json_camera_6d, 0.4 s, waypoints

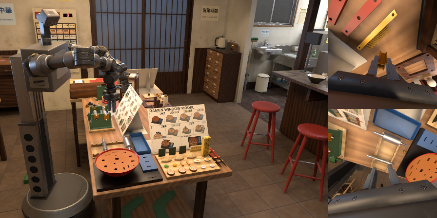R -331 5 1695, -4 93 37, 78 26 -57, 30. L -314 -94 2421, 21 93 31, 51 -38 77, 22. Base. Camera 941, 4 -92 -38
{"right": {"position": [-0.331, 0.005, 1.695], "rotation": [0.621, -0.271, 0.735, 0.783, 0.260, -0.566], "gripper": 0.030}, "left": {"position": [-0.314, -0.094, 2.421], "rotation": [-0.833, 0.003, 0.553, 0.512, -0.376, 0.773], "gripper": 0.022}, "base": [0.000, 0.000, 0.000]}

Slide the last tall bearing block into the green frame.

{"right": {"position": [-0.332, 0.005, 1.694], "rotation": [0.621, -0.271, 0.735, 0.783, 0.259, -0.566], "gripper": 0.030}, "left": {"position": [-0.406, -0.112, 2.337], "rotation": [-0.317, -0.272, 0.909, 0.948, -0.121, 0.294], "gripper": 0.001}, "base": [0.000, 0.000, 0.000]}
